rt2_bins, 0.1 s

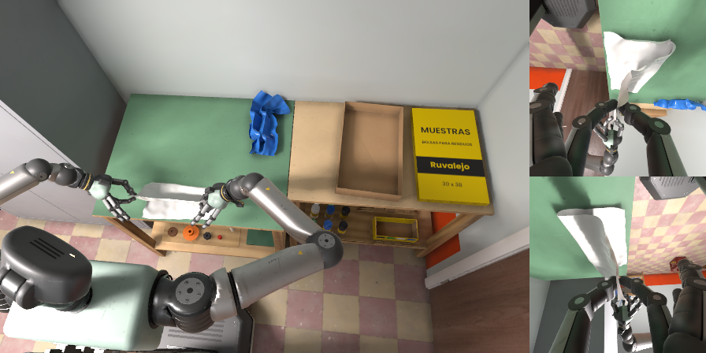R 444 -120 951, 2 71 -71, -100 2 -1, 0, tips 0 -5 146, 23 88 140, 0 10 148, -23 88 140. L 447 153 950, 0 -71 -71, 100 -1 1, 0, tips 0 9 146, 23 -88 140, 0 -7 149, -23 -89 140. Base. Camera 1 -467 2150, 42 10 -90, 10 -99 -6

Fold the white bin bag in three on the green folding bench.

0 136 128 138 128 128 128 254 128 128 128 128 128 128 128 128 128 128 128 128 136 128 138 128 128 128 254 128 128 128 128 128 128 128 128 128 128 128 128 128 128 128
